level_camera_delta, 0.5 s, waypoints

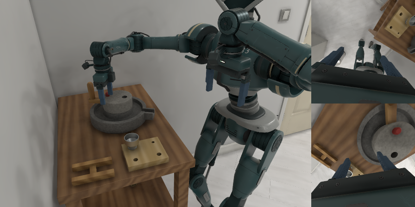R -225 482 928, 0 100 0, 18 0 98, 80. L 196 334 642, 0 100 0, -58 0 82, 110. Base. Camera 666, -1 49 87, 100 3 0

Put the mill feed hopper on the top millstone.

R611572352 L500500500 B500500500
